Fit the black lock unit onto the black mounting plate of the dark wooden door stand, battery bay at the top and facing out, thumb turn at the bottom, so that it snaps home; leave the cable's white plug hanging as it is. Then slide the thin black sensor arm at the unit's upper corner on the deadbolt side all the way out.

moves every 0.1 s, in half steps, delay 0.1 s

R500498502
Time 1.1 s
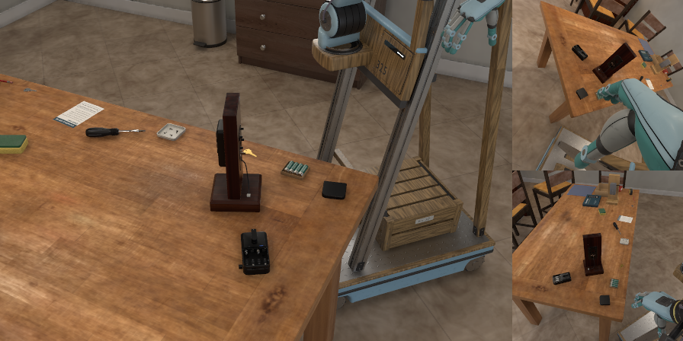C537 R639657581500600500405500468096t515488623i521606624m504606625r487607622l472604602e597588657

R484502493
R461506482
R428512466502502500500
R403516453503504497500
R384520443503506497500
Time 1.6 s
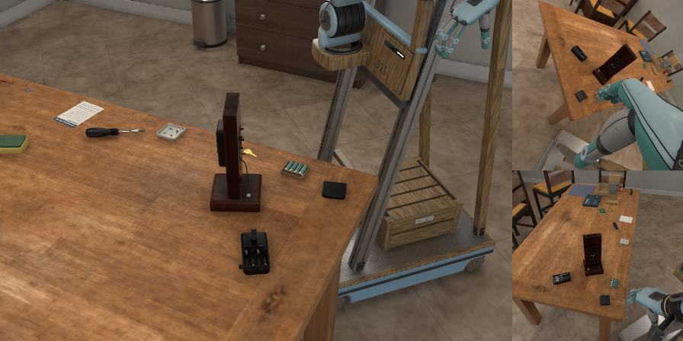C537 R632659577500600501405500469096t515488623i521606624m504606625r487607622l472604602e595588657

R377524439503506497500
R374526437
R372526438504504499500
R374526437504504499500
R374528437504506499500
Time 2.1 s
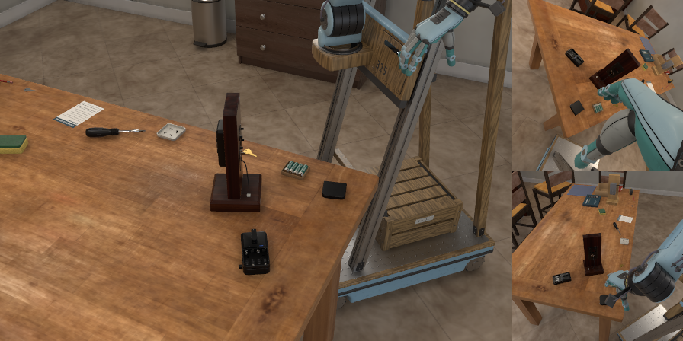C537 R608664564502600504404503472096t515488623i521606624m504606625r487607622l472604602e588588654

R375530439504506499500
R375532439504506499500
R375536439504506499500
R377538439502506500500
R377540439502506500500
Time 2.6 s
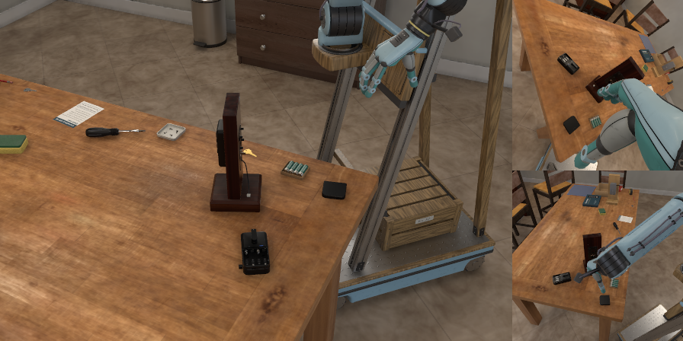C537 R582671550503600507403505476096t515488623i521606624m504606625r487607622l472604602e581591645

R379544440502506500500
R380546442504506501500
R381550442504506501500
R381554442502506501500
R382558444502506501500
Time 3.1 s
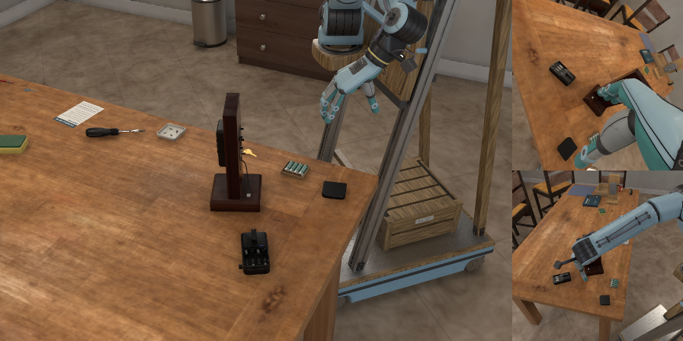C537 R558680537504599510402506480096t515488623i521606624m504606625r487607622l472604602e574599633

R384562445502506501500
R388566444503506503500
R389570446503506503500
R393576447503506503500
R398582450503506503500
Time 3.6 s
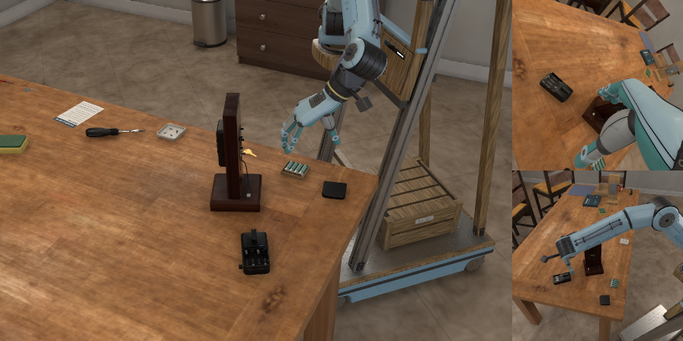C537 R536692526503599512401505484096t515488623i521606624m504606625r487607622l472604602e565612618

R400588452501506504500
R407594454501506504500
R412600457
R421608461501504504500
R428616466501504504500
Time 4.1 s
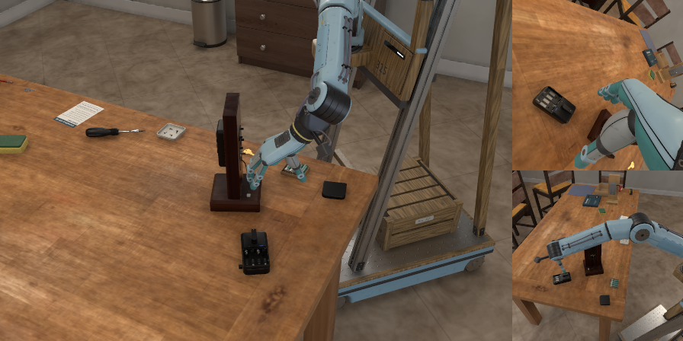C537 R515713514502599514401503489096t515488623i521606624m504606625r487607622l472604602e557632605

R440624473501506504500
R454630478501506504500e471624464
R468620485501504504500
R479604490
R491572496
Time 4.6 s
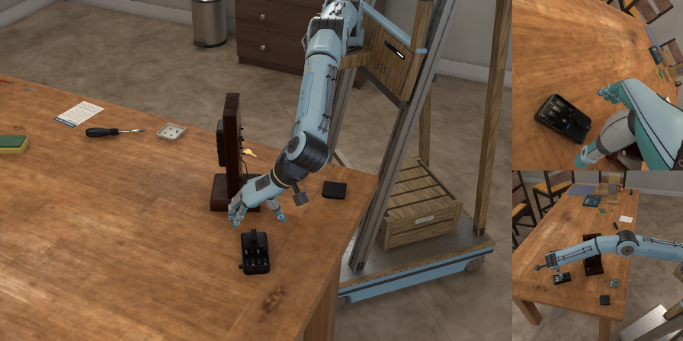C537 R504739508500599516400501492096t515488623i521606624m504606625r487607622l472604602e551657596

R498540500
hold
hold
R500496502
hold
R500502502500502502500
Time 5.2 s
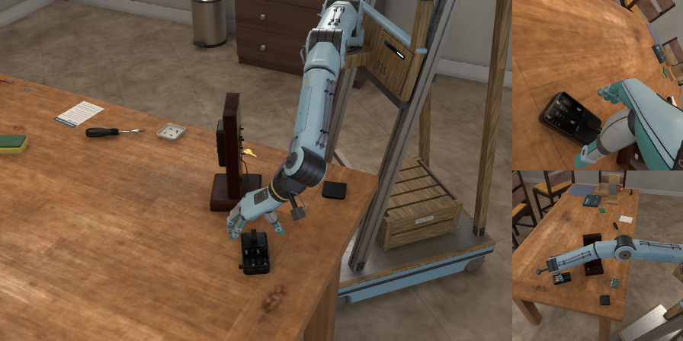C537 R503746508499599516400500492096t515488623i521606624m504606625r487607622l472604602e550665594

R501530504
R501560504
R501574504
R501572504
R501552504
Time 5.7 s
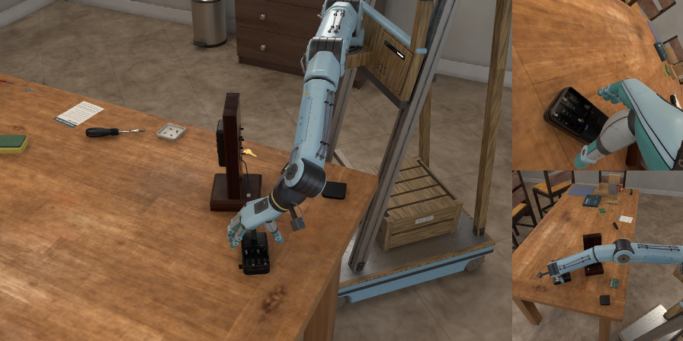C537 R503755508499599516400500493096t515488623i521606624m504606625r487607622l472604602e550670593

R500534502
R500516502
R500506502
hold
hold
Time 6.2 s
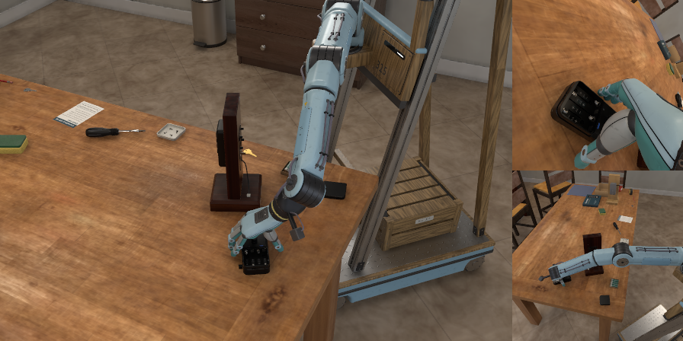C537 R503762508499599516400500493096t515488623i521606624m504606625r487607622l472604602e550676592

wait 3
R503494503
hold
hold
R501494504
hold
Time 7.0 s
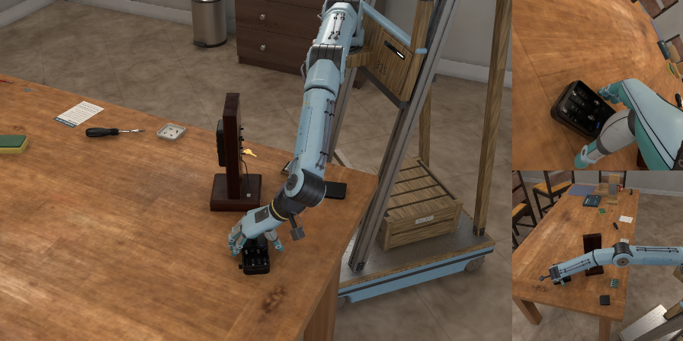C537 R503761508499599516400500493096t515488623i521606624m504606625r487607622l472604602e551675592

hold
hold
Rt502507501i500498500m500491500
Rt504523501i500492502m500476500
Rt505537501i500473504m500476501
Rt504541500i502475503m499484503
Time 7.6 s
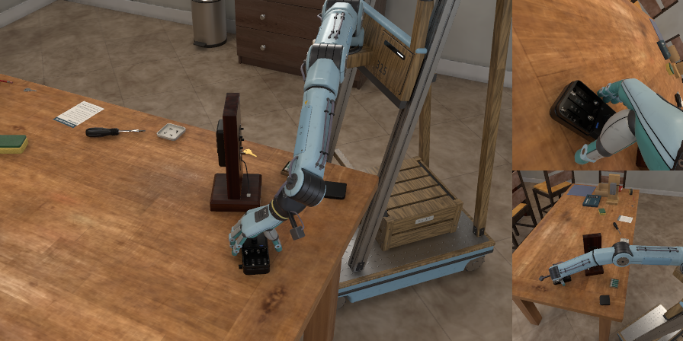C537 R503761509499599516400500493086t517497625i521602625m504596626r487607622l472604602e550675592

Rt503536498i501476501m498488504
Rt501538496i501474499m497488504
R500500502t501547491i501473499m497485503
Rt501550488m498483501
Ri500473498m500482499
